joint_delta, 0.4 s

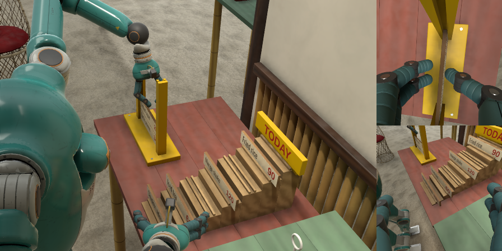R joints 9 64 21 129 120 -71 49, 334 -212 278, 18 87 -46, 98 -21 0, 126, tips 0 -75 146, 12 74 147, -12 74 147. L joints 88 120 -91 127 -71 54 -144, 335 400 179, 19 -23 -95, -95 -29 -12, 16, tips 0 16 144, 12 -17 146, -12 -17 146. Torso joints 468. Base. Camera 250 -885 1022, 13 80 -59, 99 -13 5

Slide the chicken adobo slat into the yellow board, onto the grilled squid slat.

R500500499500499500500500 L608543580446636671470507t500504502i500498501m500498501 B500500500
